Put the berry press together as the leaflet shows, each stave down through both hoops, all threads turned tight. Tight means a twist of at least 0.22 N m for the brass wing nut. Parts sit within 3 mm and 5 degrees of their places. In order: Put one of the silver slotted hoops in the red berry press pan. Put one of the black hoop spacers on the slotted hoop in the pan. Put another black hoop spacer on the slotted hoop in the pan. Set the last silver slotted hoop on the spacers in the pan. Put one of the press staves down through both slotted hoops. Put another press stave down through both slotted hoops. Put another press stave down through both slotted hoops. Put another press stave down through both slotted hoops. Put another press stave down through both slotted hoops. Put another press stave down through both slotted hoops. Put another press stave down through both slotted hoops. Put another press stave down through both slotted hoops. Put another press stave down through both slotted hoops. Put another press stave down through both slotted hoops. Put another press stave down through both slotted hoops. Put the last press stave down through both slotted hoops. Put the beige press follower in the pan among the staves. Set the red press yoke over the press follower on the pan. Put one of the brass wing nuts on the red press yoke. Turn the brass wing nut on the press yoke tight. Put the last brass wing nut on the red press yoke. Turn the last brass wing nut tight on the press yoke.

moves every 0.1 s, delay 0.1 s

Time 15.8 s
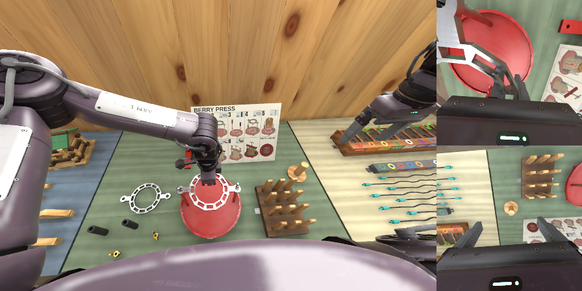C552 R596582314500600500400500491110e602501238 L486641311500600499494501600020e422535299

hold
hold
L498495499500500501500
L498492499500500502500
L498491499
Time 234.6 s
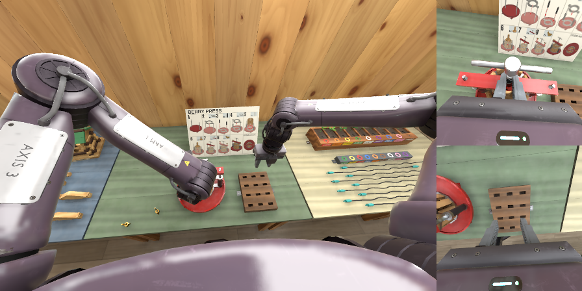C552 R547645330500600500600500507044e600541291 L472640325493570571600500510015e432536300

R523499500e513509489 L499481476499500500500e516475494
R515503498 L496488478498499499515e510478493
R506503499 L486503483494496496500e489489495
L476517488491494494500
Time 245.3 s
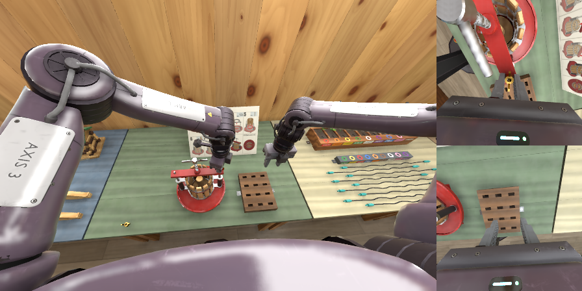C552 R554645331500600500600500507044e604544287 L496645326499600499534501594019e439534300

hold
hold
hold
hold
L501495496501499500500
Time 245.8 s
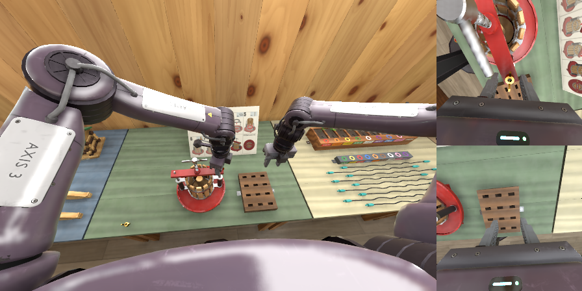C552 R554645331500600500600500507044e604544287 L496646326499600499534501594042e439534300

L504491491501497499500
L509492486500493499500
L513495481500490500500e508500500
L507497477500488500500e504500500
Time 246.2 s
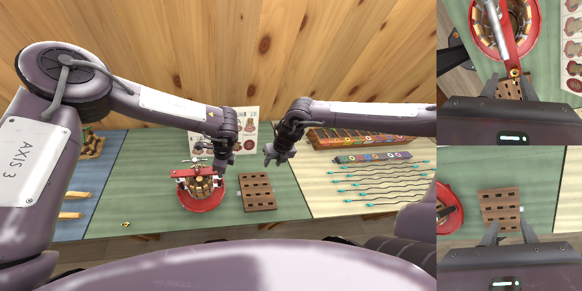C552 R554645331500600500600500507044e604544287 L499643322500600500527500596042e439533300

L498498477500488500500
L487500482500488500500
L480500490500489500500
L477500499499488500500
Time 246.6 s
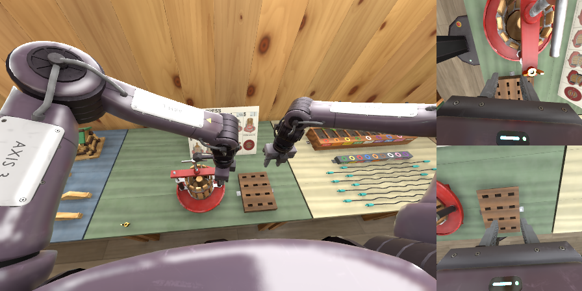C552 R554646331500600500600500507044e604544287 L497643315500600500509500600043e436533300

L478500504499488500500
L484500513500491500500
L493500520500494500500
L504499521
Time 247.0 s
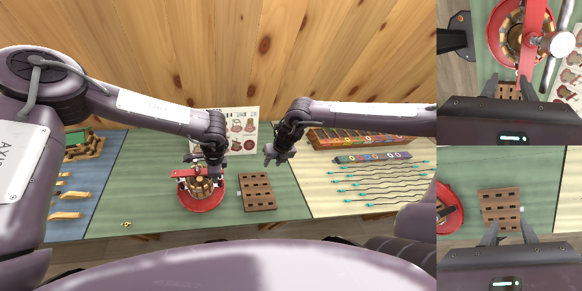C552 R554645331500600500600500507044e605544288 L491643319500600500494500600042e430534300

L513499518
L519499511
L522500503501500500500e523502501
L522499494
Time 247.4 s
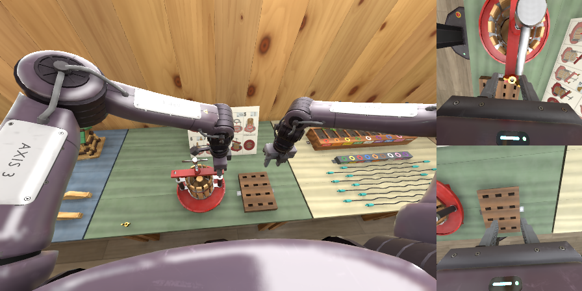C552 R554646331500600500600500507044e604544287 L496643325500600499492501600042e435536300

L519499485
L509500478500499499500
L499500475
L488499479
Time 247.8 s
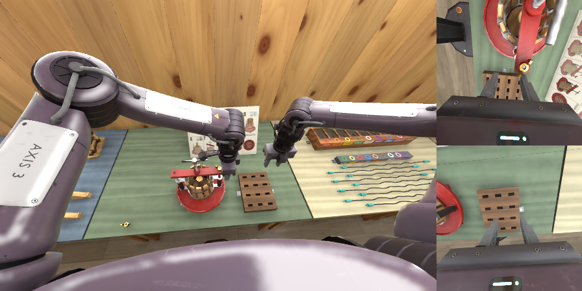C552 R554646331500600500600500507044e604544287 L502643319500600500491500600043e440536300

L480499486
L476500494500499500500
L475500499
L480500509500499501500e491495498
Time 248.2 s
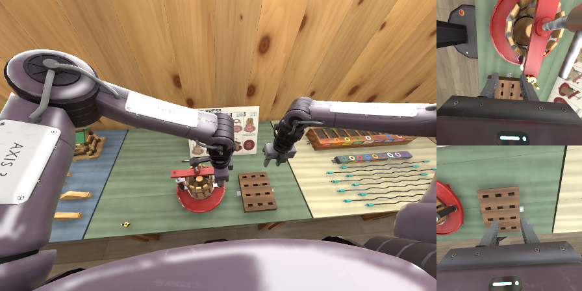C552 R554645331500600500600500507044e604544287 L495643315501600500491500600042e433536300

L487499518
L498500521500498500500
L507500521
L514500515
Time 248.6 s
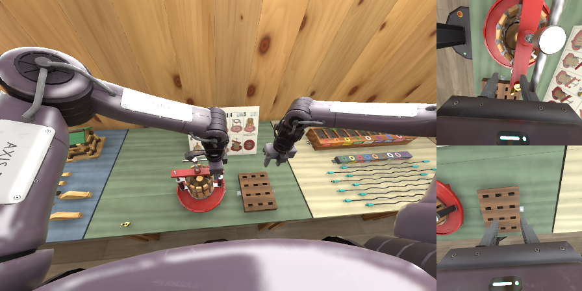C552 R554645331500600500600500507044e604544288 L492643322500600499489501599042e431535300

L520499506500499500500
L523499498501498500500
L523499491501498500500
L515499482
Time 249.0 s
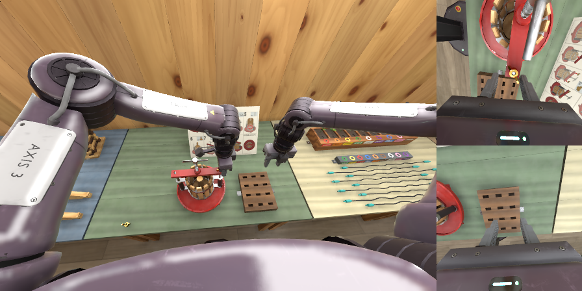C552 R554645331500600500600500507044e605544287 L501643324500600500486500599043e439537300

L505500476500499499500
L494500477500498499500
L483500481500497500500e485498500
L478499488e483495499
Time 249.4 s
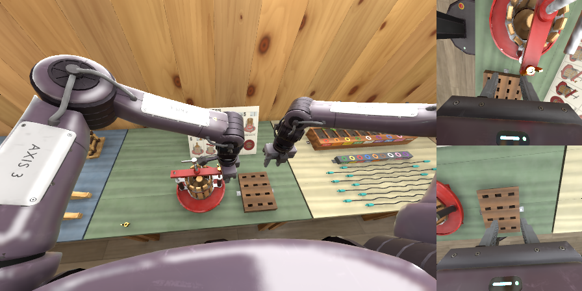C552 R554645331500600500600500507044e604544287 L501643316500600500484500599043e438538301

L477500495500498500500e483498499
L479500505499497500500e486500499
L484499514499497500500e491500499
L492499521500497500500e500501500
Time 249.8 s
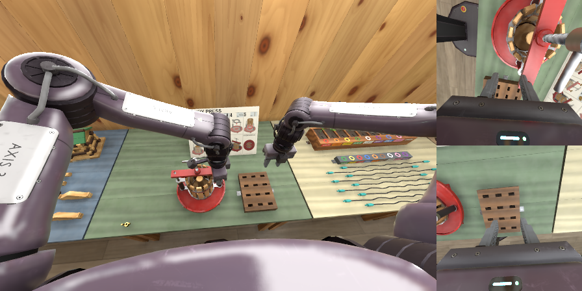C552 R554646331500600500600500507044e604544288 L493644316500600500481501598042e431536301

L501500522501497500500
L510500518501497500500
L518499510500497500500
L524499503500497500500
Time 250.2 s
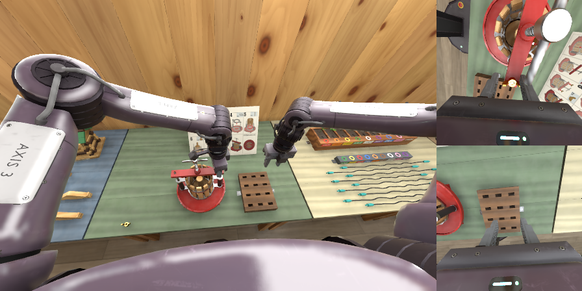C552 R554646331500600500600500507044e604544287 L495644325500600500476500597042e433537301

L525499497501497500500
L519499487501496500500
L511499478500496499500
L499500476500497499500
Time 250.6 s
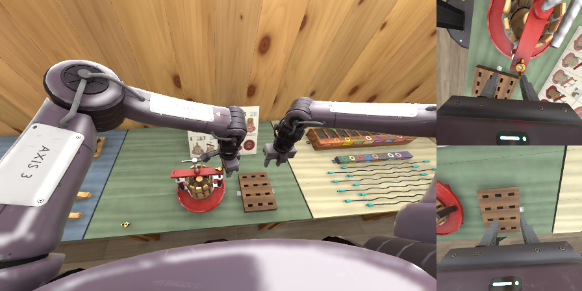C552 R554646331500600500600500507044e604544287 L503644322499600500470500596043e440539301

L488500478500496500500e489498500
L481500484500495500500e486496499
L479500491500496500500e483497499
L479500500500496500500e483502500
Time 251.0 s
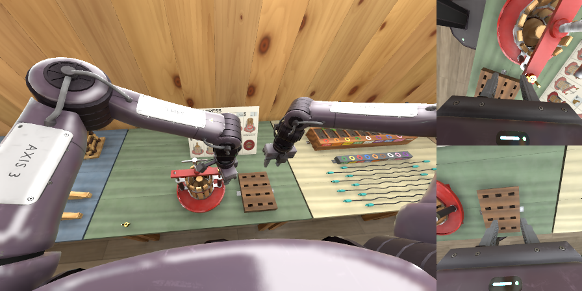C552 R554645331500600500600500507044e604543287 L499644315500600500465500594042e436538301

L481499510500495500500e487500499
L487500518500494500500
L496499522500494500500
L506499520500494501500
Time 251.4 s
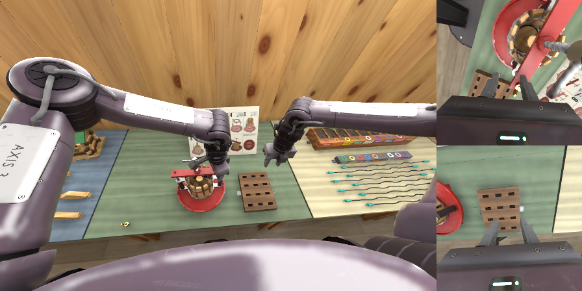C552 R554645331500600500600500507044e604544287 L493644320501600500458500591042e430538301

L514500515500495500500
L512500507
hold
L501499499501500500500
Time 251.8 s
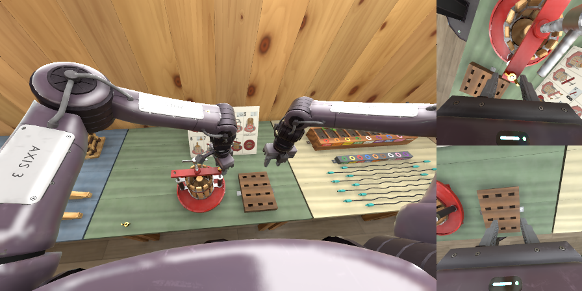C552 R554645331500600500600500507044e604544287 L497644325500600499453501588043e435540301

L499499498
hold
hold
L496499501
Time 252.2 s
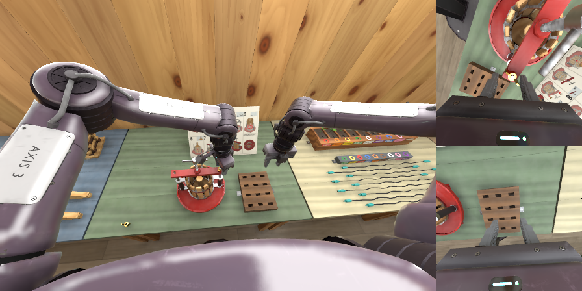C552 R554645331500600500600500507044e604544287 L498644325500600500453500588043e435540301

L494499502500500500473
L495499501
hold
hold
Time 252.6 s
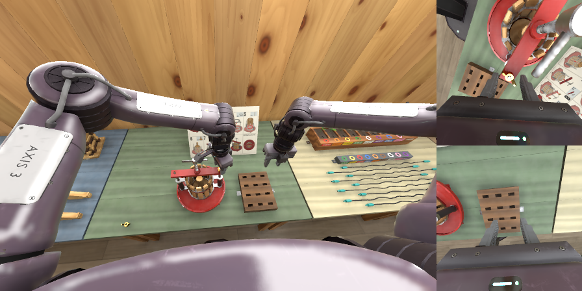C552 R554645331500600500600500507044e604544287 L496644326500600500453500588042e434540301

hold
hold
L499500499500502500500
L499500499500511500500
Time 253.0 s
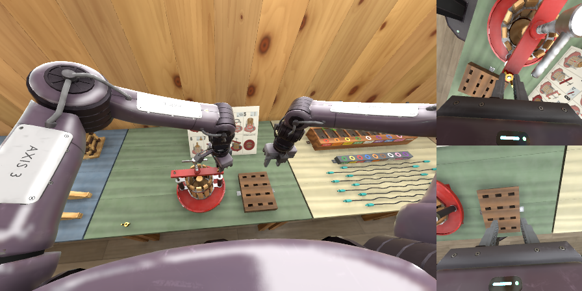C552 R554645331500600500600500507044e604544287 L496644326500600500453500588016e434540301

L499500498500521500500
L499499498500527500500
L499499498500528500500e507490498
L499499499500527500500
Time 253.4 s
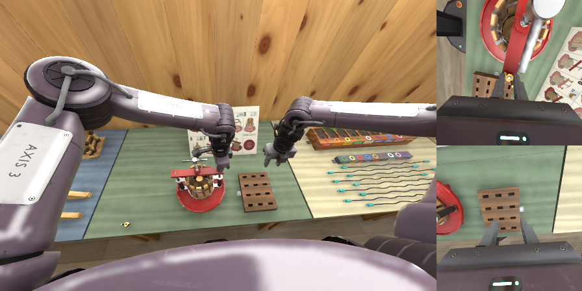C552 R554645331500600500600500507044e604544287 L496644326500600500483500599016e436538301

L499499499500527500500
L499499499500527500500
L499499499500527499500
L499499498500527500500e507490497
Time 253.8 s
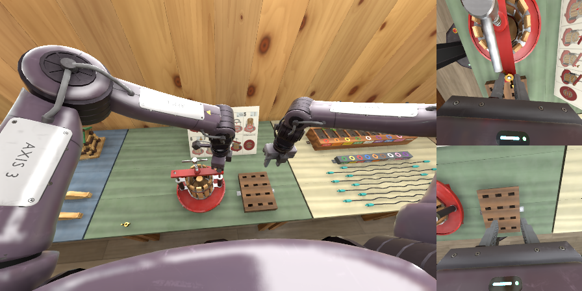C552 R554645331500600500600500507044e604544287 L496644327500600500524500597018e438534300

L499499498501526500500
L499499498500517500500
hold
L499499498500503500500
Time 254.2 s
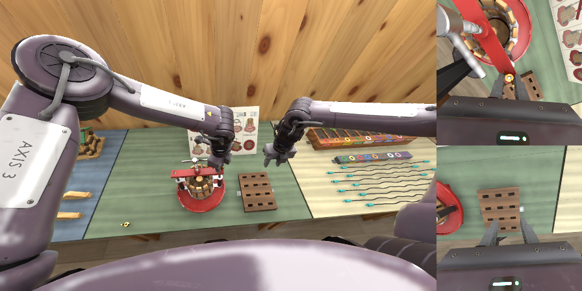C552 R554646331500600500600500507044e604544287 L496644326500600500549500587019e440531299

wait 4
L499499498500502500512
hold
hold
hold
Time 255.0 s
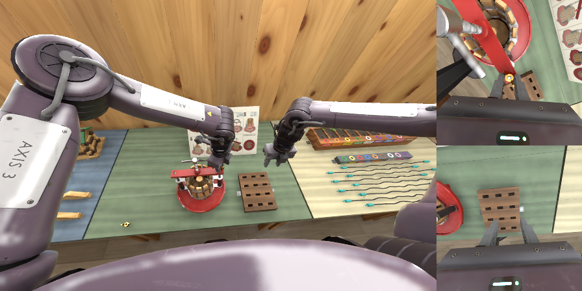C552 R554646331500600500600500507044e604544287 L496644326500600500550500587023e440531299

hold
hold
L499494500
L499483499
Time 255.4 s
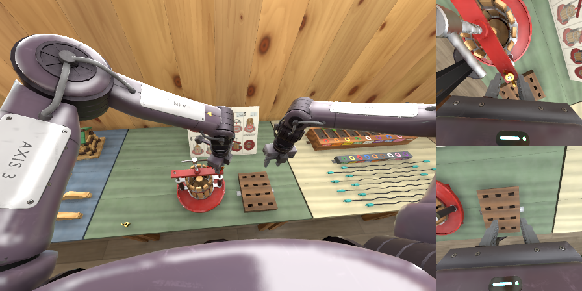C552 R554646331500600500600500507044e604544287 L496644326500600500551500586031e440531299

L497471499
L494462498
L488457496500498500500
L479454494500496500500e477472485
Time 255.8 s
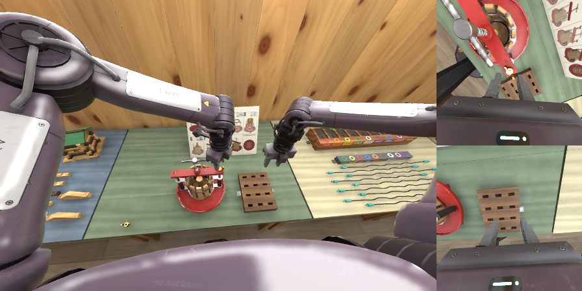C552 R554646331500600500600500507044e604544287 L495633326500600500551500586031e437524296

L468460491500494500500e469474483
L457471489500492500500e461482482
L449485488499491500500e457491483
L446497487499490500500e456497483
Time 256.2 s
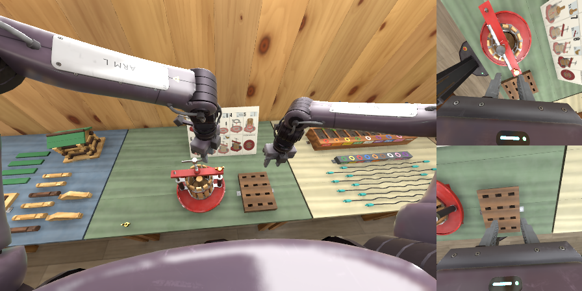C552 R554646331500600500600500507044e604544287 L479615323500600500542500591031e417513287

L446506487500490500500e458502483
L447512487500490500500e460507483
L449516487500491500512e459516484
L450519486500491500500e455529485
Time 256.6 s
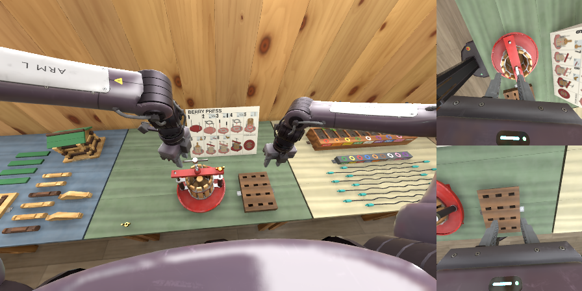C552 R554646331500600500600500507044e605544287 L459618319501600500529500596031e403514281

L449521486500491501500e457533483
L450523488500491501500e461532480
L452525488500491500500e466531477
L453527488500491500500e470531475
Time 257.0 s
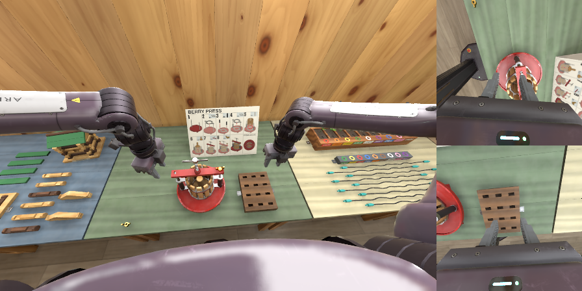C552 R554645331500600500600500507044e605544287 L438627314501600500516500599043e383527272

L454530488500492501500e474531475
L457532489500492501500e479531477
L460534490500492500500e482533476
L462537490500493500500e487531479
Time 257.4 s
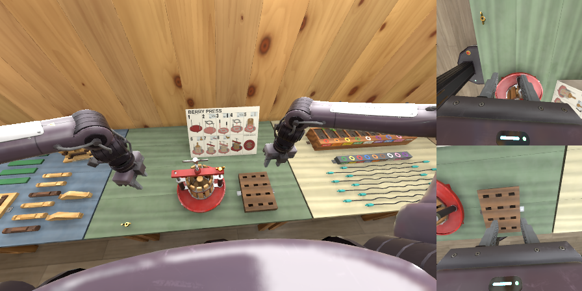C552 R555646331500600500600500507044e605544287 L418641309500600500503500600043e371541261

L466541491500494500500e491526484
L471544493501494500500e495524491
Re498500502 L476547494501495501500e499523497
L483549495501497501500e502518506
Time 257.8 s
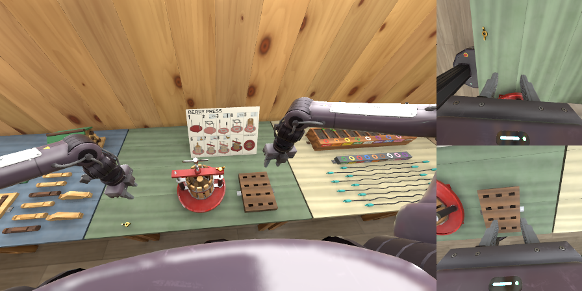C552 R555646331500600500600500507044e605544288 L401662306501600500492500600043e366556252

L490543496501498500500
L495534498
L499521499
L501508499
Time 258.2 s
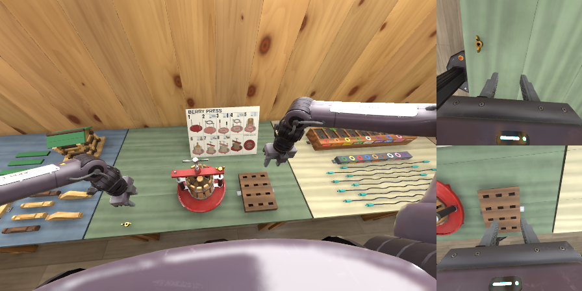C552 R555645331500600500600500507044e605543287 L397678305501600500489500599043e368560255

hold
L501499499500500500500
hold
hold
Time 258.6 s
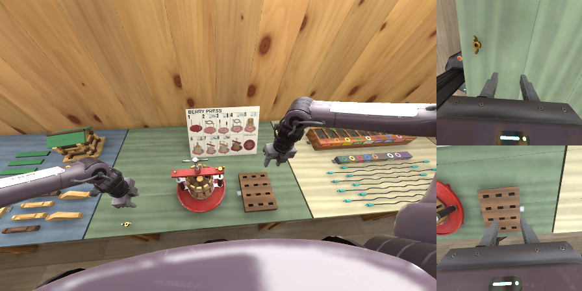C552 R555645331500600500600500507044e605544287 L397680305500600500489500599043e368561256

hold
hold
L502499500
hold
hold
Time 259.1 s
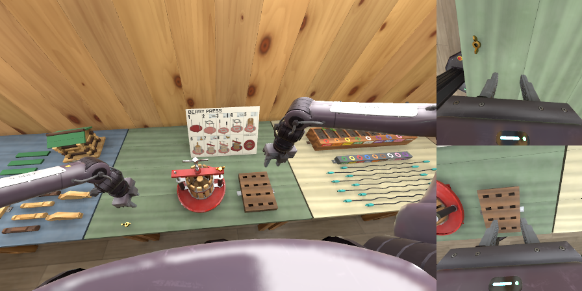C552 R555645331500600500600500507044e605543287 L397680305501600500489500599043e368561256

hold
B497502500
B487508500
B473515500
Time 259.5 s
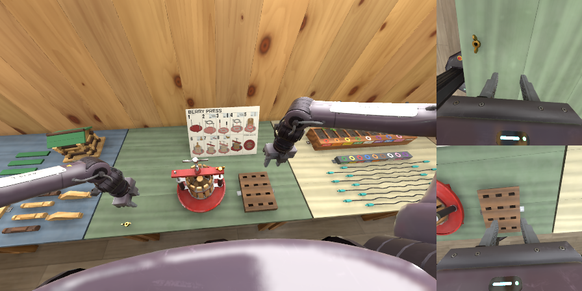C553 R554646331500600500600500507044e604543285 L397680305500600500489500599043e367561254

B462522500
B459524500
B463522500
B473516500
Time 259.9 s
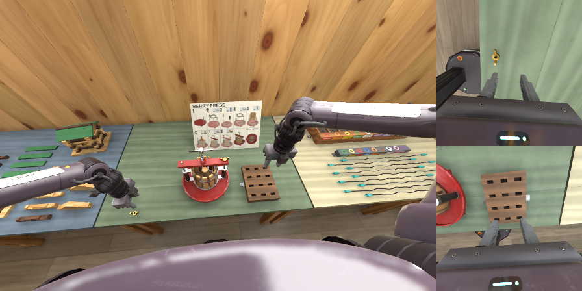C552 R554645330500600500600500507044e605543286 L397680304500600500489500599043e367561255

B488507500
hold
hold
hold
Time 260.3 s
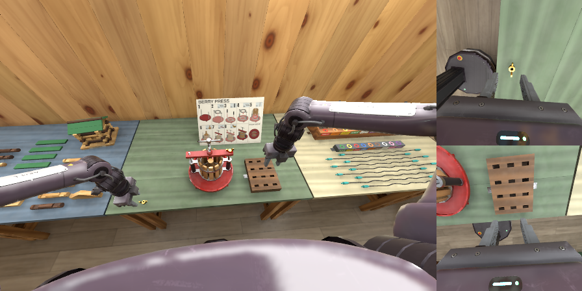C552 R556645333500600500600500507044e606544290 L398680307501600501489500599043e370561260

hold
hold
hold
hold
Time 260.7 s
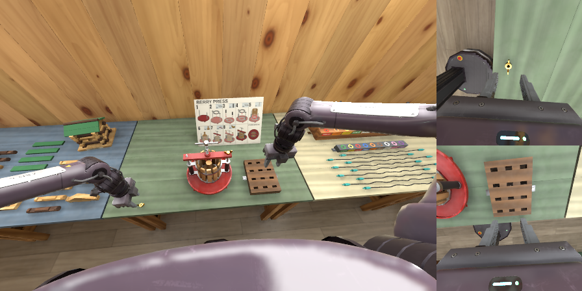C552 R554645331500600500600500507044e605543287 L397680305500600500489500599043e368561256

hold
hold
L501507501500499500500
L500515500500498501500e505513508
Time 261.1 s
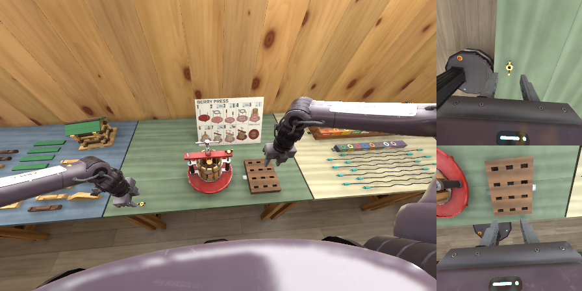C552 R555646332500600500600500507044e605544287 L397680305501600500489500599043e368561257

L500517499e505515507
L500514498e504509506
L500507499
hold
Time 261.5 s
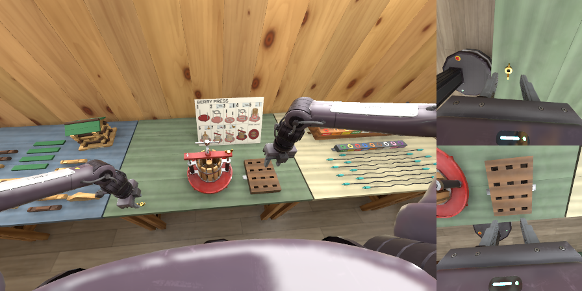C552 R555645331500600500600500507044e605543288 L397688306500600500488500599043e370566259

hold
L501499499
hold
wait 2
L500499498
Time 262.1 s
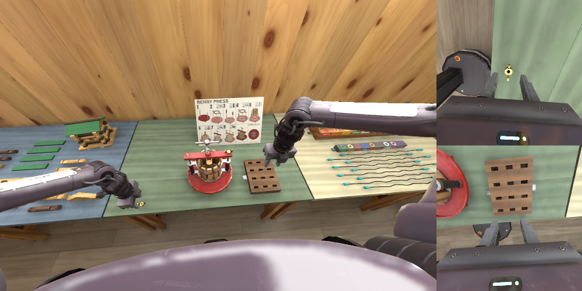C552 R555645331500600500600500507044e605544287 L397688306500600500488500599043e370566259

hold
hold
hold
L500506499
L500513498
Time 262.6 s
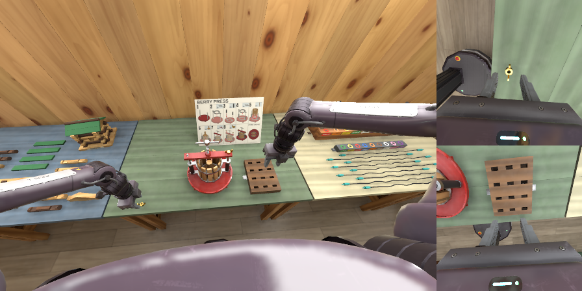C552 R555645331500600500600500507044e605544287 L397688305500600500488500599043e370566259

L501516498500499499500
L501516499
L500514499
L501511499
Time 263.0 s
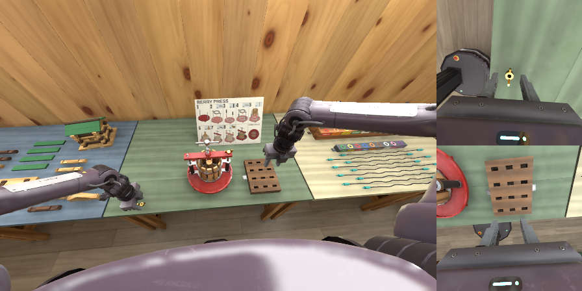C552 R555645331500600500600500507044e605544287 L397694305501600500487500599043e372569261

L501506499
L500502499
hold
L500499499500500500460
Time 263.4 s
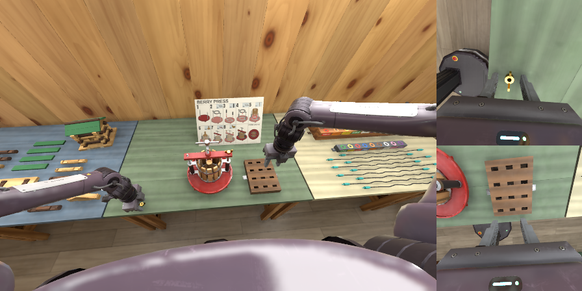C552 R555645331500600500600500507044e605544287 L397698305501600500487500599043e373571262

L501499499500500500460
L501499499500500500460
hold
L500499499500500500472
